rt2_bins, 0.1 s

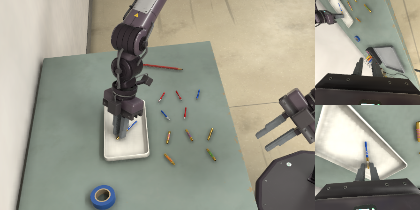R 560 -461 21, 32 0 -95, -1 100 0, 14. L 487 -49 199, 66 -49 -57, 8 80 -60, 24. Camera 1111 234 955, -52 -50 -69, -65 76 -7

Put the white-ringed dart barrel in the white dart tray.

0 127 128 130 128 128 128 207 128 128 128 128 128 128 200
